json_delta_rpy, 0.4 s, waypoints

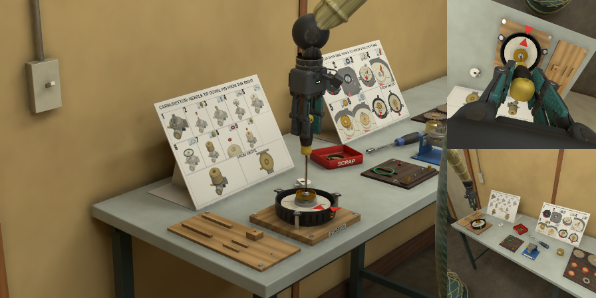R 620 -154 250, 1 1 -100, 8 100 1, 32. Camera -315 1297 809, 60 -73 -34, -77 -63 -1

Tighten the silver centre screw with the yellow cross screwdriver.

{"arm": {"position": {"x": 0.1, "y": -3.0, "z": -3.3}, "rotation": {"roll": -0.3, "pitch": 0.6, "yaw": -54.7}, "grip": 0.00}}
